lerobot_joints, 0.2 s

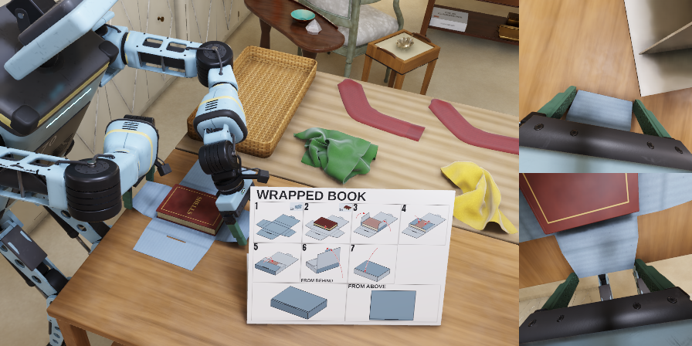R joints 126 3 -106 116 95 -71 110, 299 44 19, -11 0 -99, 0 -100 0, 101. L joints 120 15 -101 86 66 -71 77, 615 37 26, 41 -1 -91, 0 -100 0, 102. Torso joints 358. Base. Camera 905 -794 991, -23 71 -67, 94 35 4
{"right_j1.pos": 126.2, "right_j2.pos": 3.0, "right_j3.pos": -105.9, "right_j4.pos": 115.8, "right_j5.pos": 94.7, "right_j6.pos": -71.0, "right_j7.pos": 110.2, "right_grip.pos": 92, "left_j1.pos": 119.6, "left_j2.pos": 15.4, "left_j3.pos": -101.5, "left_j4.pos": 85.9, "left_j5.pos": 65.8, "left_j6.pos": -71.0, "left_j7.pos": 76.8, "left_grip.pos": 93, "t1.pos": 358.3, "forward.pos": 0.0, "left.pos": 0.0, "turn_left.pos": 0.0}

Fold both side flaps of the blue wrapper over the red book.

{"right_j1.pos": 127.9, "right_j2.pos": 2.6, "right_j3.pos": -105.5, "right_j4.pos": 117.3, "right_j5.pos": 93.6, "right_j6.pos": -71.6, "right_j7.pos": 112.6, "right_grip.pos": 90, "left_j1.pos": 120.9, "left_j2.pos": 15.9, "left_j3.pos": -100.8, "left_j4.pos": 87.0, "left_j5.pos": 67.5, "left_j6.pos": -72.2, "left_j7.pos": 76.6, "left_grip.pos": 90, "t1.pos": 358.7, "forward.pos": 0.0, "left.pos": -0.2, "turn_left.pos": 0.0}
